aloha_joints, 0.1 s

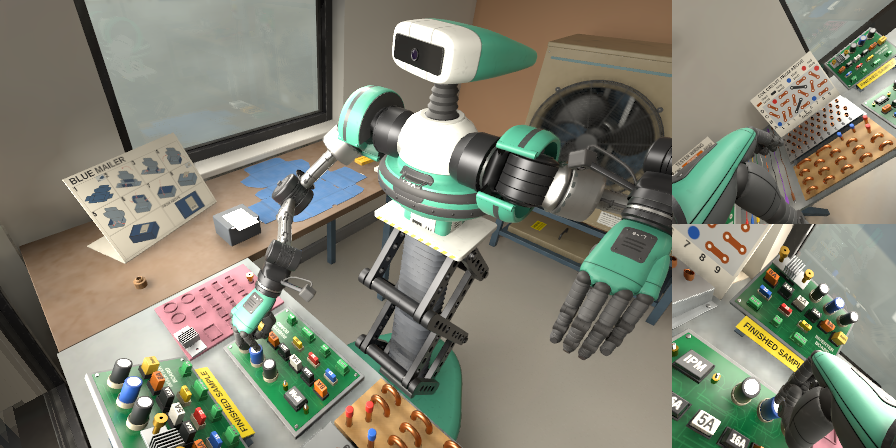R joints 43 26 -54 98 17 -78 53, 531 -65 71, 0 0 -100, 100 1 0, 0, tips 21 44 80, 17 48 125, 6 44 74, -10 40 66, -22 39 60. L joints 112 116 -69 130 99 -87 16, 296 420 394, 0 -1 -100, -100 0 0, 96, tips 15 12 123, 21 -106 124, 4 -106 125, -13 -107 122, -28 -104 102. Torso joints 311. Base. Camera 775 449 783, -56 -60 -57, -73 69 0
[1.951, 2.020, -1.213, 2.270, 1.722, -1.527, 0.277, 1.00, 0.015, 0.012, 0.123, 0.021, -0.106, 0.124, 0.004, -0.106, 0.125, -0.013, -0.107, 0.122, -0.028, -0.104, 0.102, 0.745, 0.457, -0.947, 1.712, 0.304, -1.356, 0.918, 0.00, 0.021, 0.044, 0.080, 0.017, 0.048, 0.125, 0.006, 0.044, 0.074, -0.010, 0.040, 0.066, -0.022, 0.039, 0.060, 0.311, 0.000, 0.000, 0.000]

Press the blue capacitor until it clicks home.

[1.950, 2.022, -1.215, 2.269, 1.721, -1.525, 0.274, 1.00, 0.015, 0.012, 0.123, 0.021, -0.106, 0.124, 0.004, -0.106, 0.125, -0.013, -0.107, 0.122, -0.028, -0.104, 0.102, 0.725, 0.489, -0.936, 1.719, 0.312, -1.329, 0.906, 0.00, 0.021, 0.044, 0.081, 0.017, 0.048, 0.125, 0.006, 0.044, 0.074, -0.010, 0.040, 0.066, -0.022, 0.038, 0.060, 0.311, 0.000, 0.000, 0.000]
